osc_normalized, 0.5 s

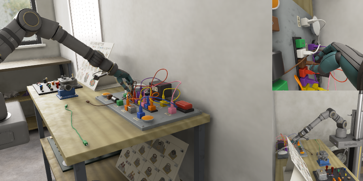R 655 95 73, 27 -46 -85, 91 42 6, 10, tips 13 24 105, 13 56 105, 5 37 62. Base. Camera 137 -942 378, 45 85 -26, 87 -48 -6

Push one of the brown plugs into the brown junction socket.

[0.021, -0.037, 0.009, 0.001, 0.106, 0.180, 0.76, 0.000, 0.000, 0.000, 0.000, 0.000, 0.000, 0.000, 0.000, 0.000, 0.000, 0.000, 0.000]
